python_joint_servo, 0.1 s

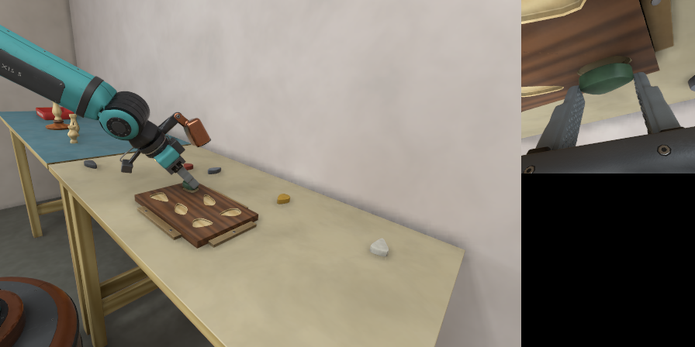R joints 34 -14 132 27 25 -38, 538 -267 44, 62 -19 -76, 29 96 0, 49. Camera 105 -822 327, 76 56 -34, 62 -78 9
arm.servo_j([0.588, -0.242, 2.310, 0.469, 0.431, -0.661])
arm.gripper.move(0.049)

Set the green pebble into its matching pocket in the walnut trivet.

arm.servo_j([0.587, -0.238, 2.317, 0.480, 0.421, -0.673])
arm.gripper.move(0.046)
